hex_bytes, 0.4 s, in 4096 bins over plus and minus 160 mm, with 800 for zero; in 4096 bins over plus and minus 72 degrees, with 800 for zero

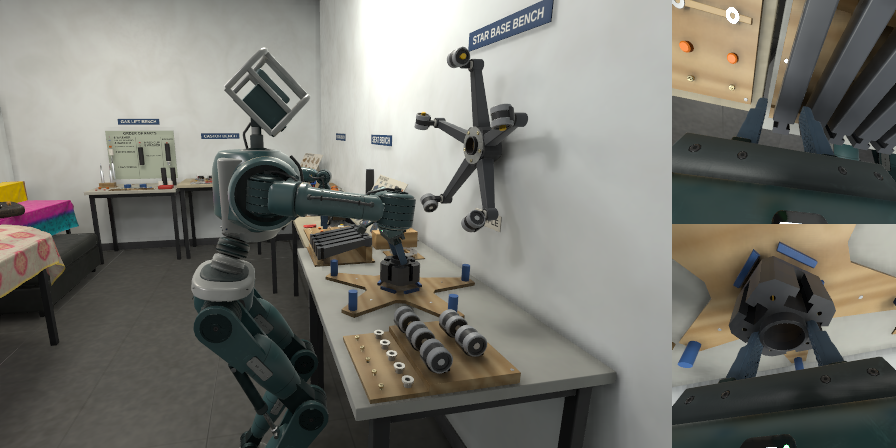R 203 398 1215, 34 94 7, -19 -1 98, 57. L -53 400 1677, -1 100 1, 20 1 -98, 42. Base. Camera 500, 0 23 97, 100 0 0

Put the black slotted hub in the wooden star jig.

8498088EF8068087FE9288008008008008008009EA800800800
